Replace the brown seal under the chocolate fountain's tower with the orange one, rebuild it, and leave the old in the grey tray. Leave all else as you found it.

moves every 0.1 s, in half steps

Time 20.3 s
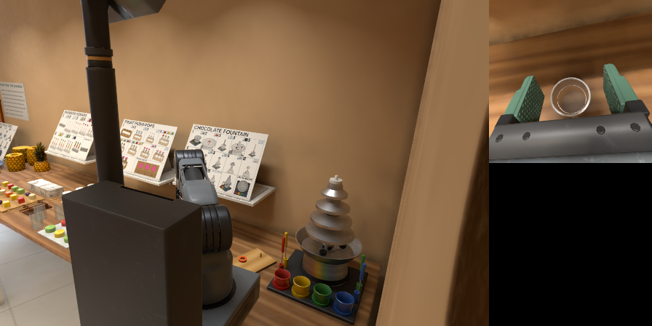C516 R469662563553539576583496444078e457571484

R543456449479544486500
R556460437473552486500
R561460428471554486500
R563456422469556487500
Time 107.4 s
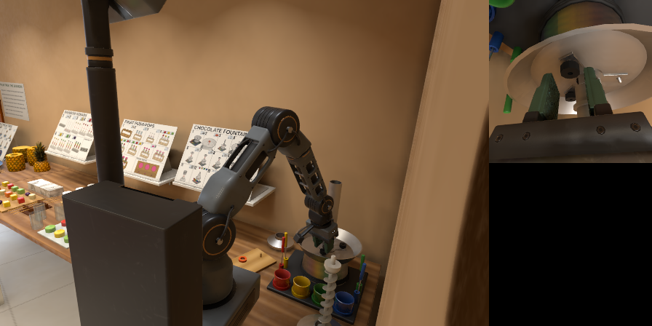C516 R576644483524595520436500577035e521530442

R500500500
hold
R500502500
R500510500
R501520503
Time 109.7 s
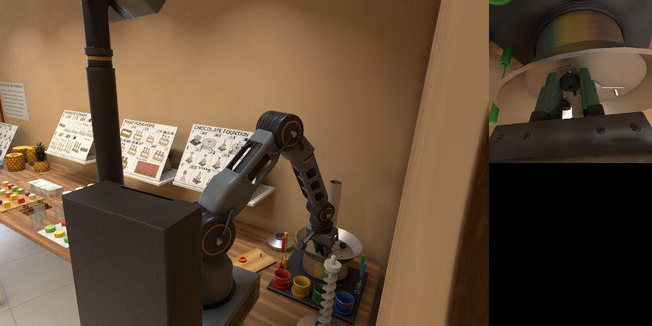C516 R576649484521595523427500568025e524533443

hold
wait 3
R500496500
R500494500
hold
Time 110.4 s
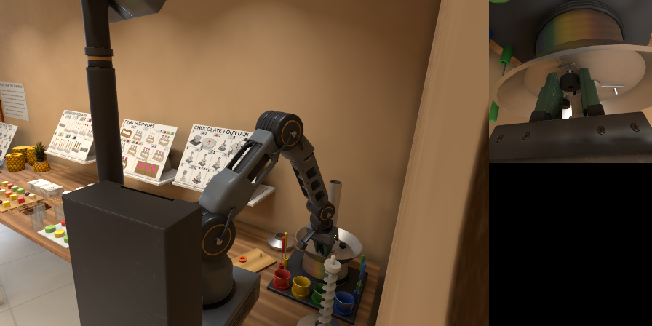C516 R576648484521595523427500568025e524533443

hold
hold
R497488503
R490478509
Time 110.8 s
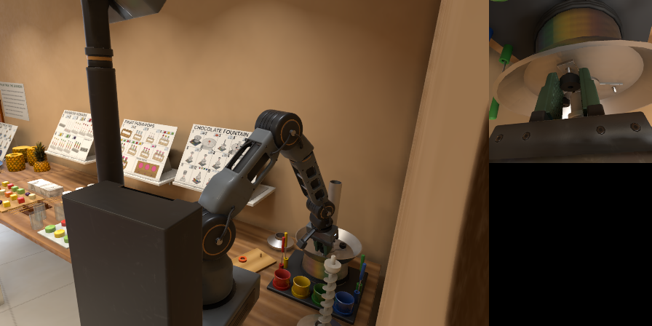C516 R576646484521595523427500568025e524532443

R477482524
R467494539
R470506551
R476516551
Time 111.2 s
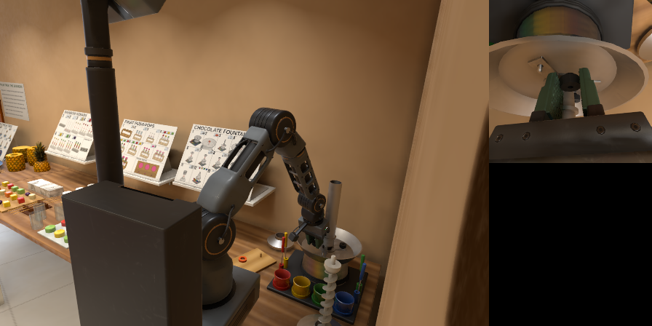C516 R570646493521595522427500568025e520531446

R486524533
R495528515
R499518504
R499506502
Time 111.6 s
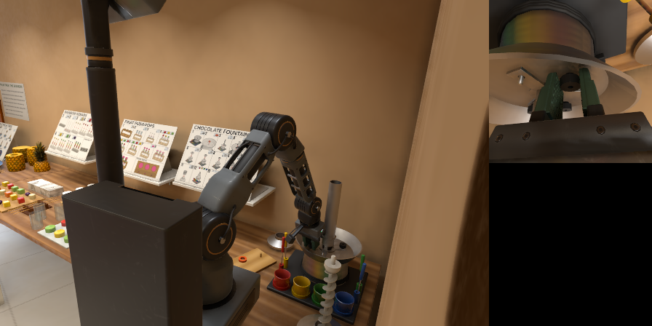C516 R568650496521595523427500568025e521535450

hold
hold
hold
R500504500
R500508500
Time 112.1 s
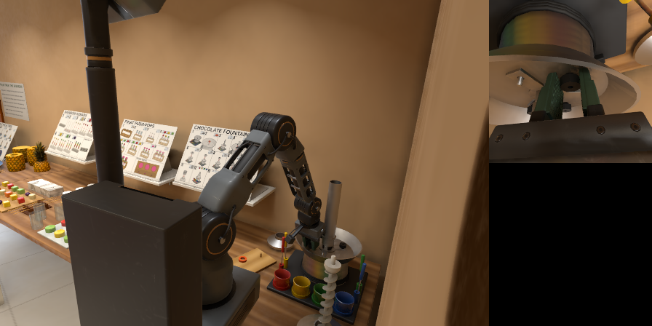C516 R568651496521595523427500568025e521535450

R502508501
R500500500
hold
hold
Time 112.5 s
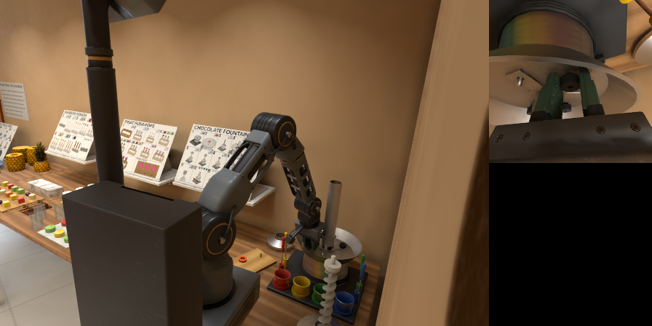C516 R568651496521595523427500568025e521535450

hold
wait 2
R500500500500500500511
hold
hold
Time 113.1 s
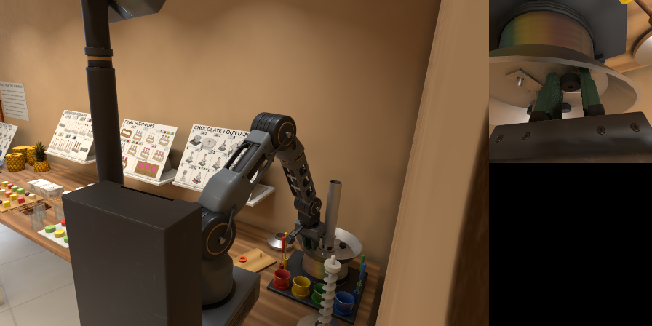C516 R568651496521595523427500568030e521535450

hold
hold
hold
R499482497
R497462490499500502540
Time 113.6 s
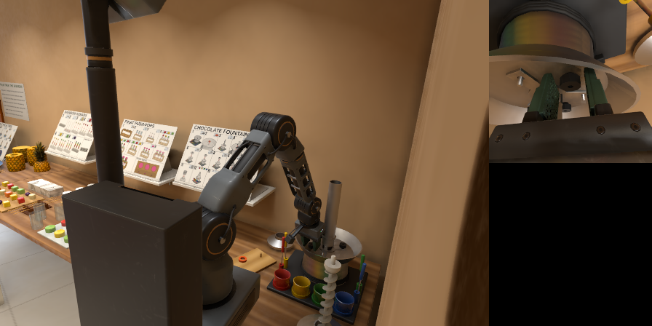C516 R568649496521595523427500568036e520534450

R500456475500498506540
R507460454496500511540
R527464433488510515540
R547466419483518513540
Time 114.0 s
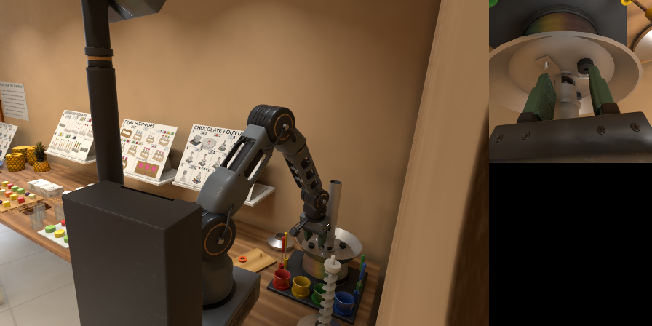C516 R570640487515597519428497570049e519529442

R572472421480518508533
R592478437480512502500
R602488468486496504500
R603496502494478506500
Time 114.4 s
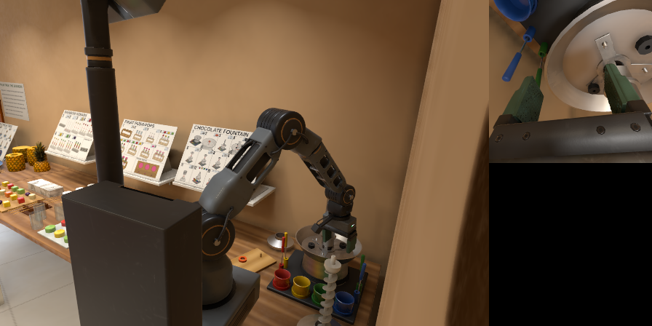C516 R588635474511599506433503574082e526532438

R591506544499464508500
R575512577504458508500
R562518591504454506500
R550520589505454504500
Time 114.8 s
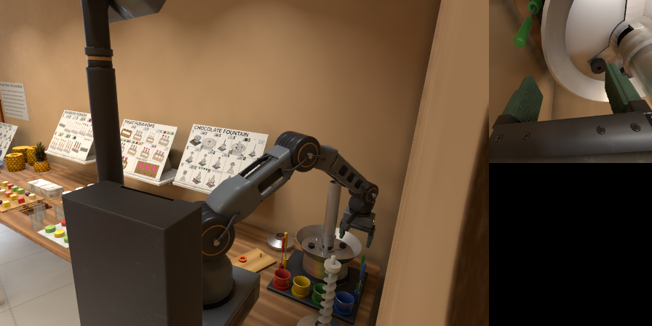C516 R603637485504600509417498555082e538549445

R536522572506460502500
R524524553504468501500
R509530530502480501500
R497534514502490501500
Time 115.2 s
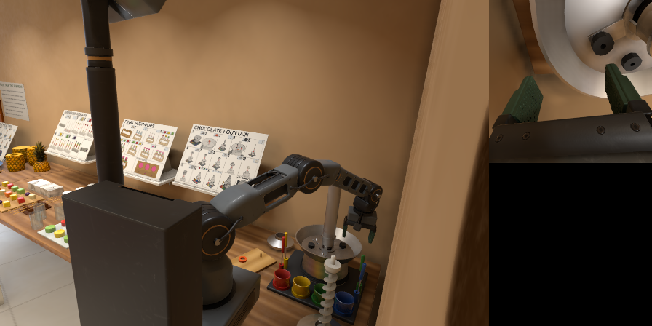C516 R610643499498599511405495530082e543565451

R497522503
R500508500
hold
hold
